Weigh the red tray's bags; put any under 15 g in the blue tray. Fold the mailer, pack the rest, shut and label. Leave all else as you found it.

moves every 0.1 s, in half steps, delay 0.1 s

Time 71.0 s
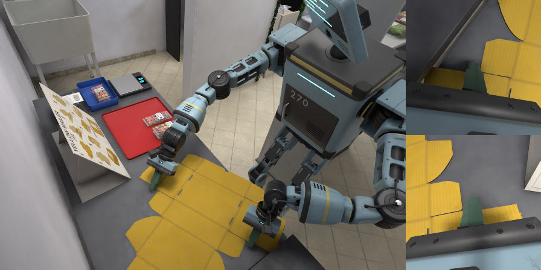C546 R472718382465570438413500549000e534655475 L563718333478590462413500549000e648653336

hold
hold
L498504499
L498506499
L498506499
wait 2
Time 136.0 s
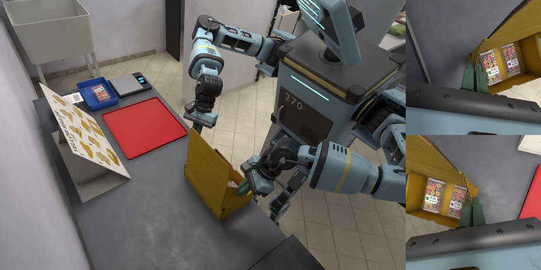C546 R510674407478591464415500553002e515610502 L546675357458590491479500598002e639614331

R513500488500556500500 L496504516501444498500
R511500487500556500500 L494504516501444498500e455482527
R513502486500558500500 L494506516499442498500e451482532
R514504490497558503500 L496508518496444501500
R521512502493542512500 L511518518490458509500
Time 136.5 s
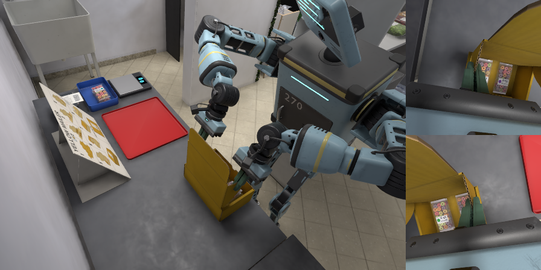C546 R514674404461589479453500588003e519606488 L544675362466589470434500575002e626610338

R529520515490520524500 L526526518482478517500
R533526522489506528500e506494486 L536534517478492518500
R530532525491500527500e504502484 L535540515478498516500
R527536524493496527500e503508481 L534546511477502515500
R525540522493494527500 L534550509477506515500
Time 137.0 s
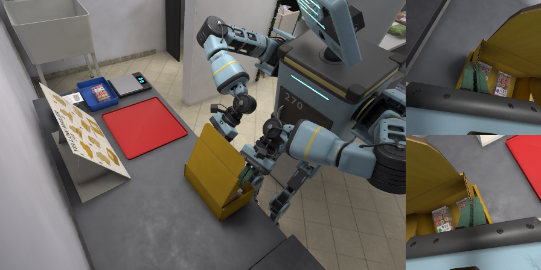C546 R521680408438573470459502591004e520605484 L550680368450572452429498570004e624611339

R520544519493490527500 L528552505477508515500
R517546518493488527500 L526554503479508514500
R514544515492488525500 L521552501479508516500e477538508
R511538511493490521500 L516546498483508513520e480534510
R508524506497494511500e499532488 L511532495489504505500
